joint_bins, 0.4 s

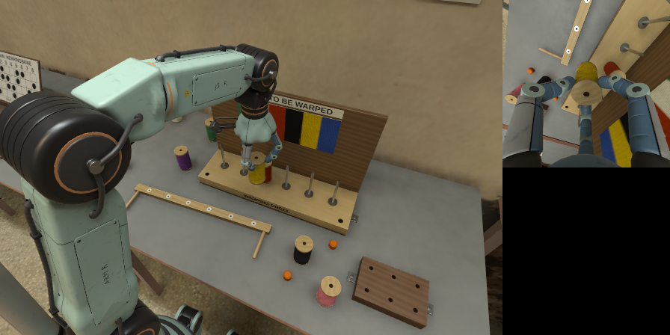R joints 11 2 95 2 73 -12, 412 -78 226, -1 0 -100, 100 -1 -1, 40, tips 0 -27 146, 24 14 146, -25 14 146. Torso joints 192. Base. Camera -34 -297 753, 59 31 -75, 42 -90 -4

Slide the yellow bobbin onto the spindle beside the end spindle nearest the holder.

162 160 79 134 147 94 46 128 128 128 128 128 128 128 128 128 128 128 128 128
